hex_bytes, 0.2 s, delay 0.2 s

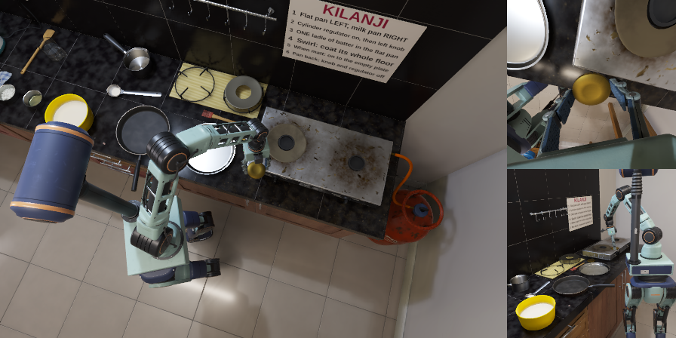R 10 1275 389, 1 98 -19, 98 4 22, 78. Base. Camera 2244, 0 96 29, 100 0 0

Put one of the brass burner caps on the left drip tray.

84E9267EB7978064CF816800800800
